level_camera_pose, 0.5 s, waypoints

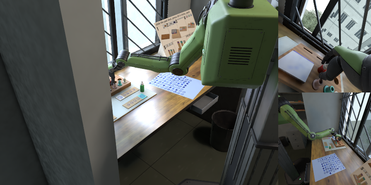R -186 744 1207, -6 99 10, -72 -11 68, 30, tips 15 22 125, 24 67 126, 7 67 125, -10 42 58. Base. Camera 1552, -1 57 82, 100 2 0
R453686552494599510428489568030t500500500i500500500m500500500r500500500 B500500500

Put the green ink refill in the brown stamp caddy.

Rt500502499i500502499m500502500r500498507
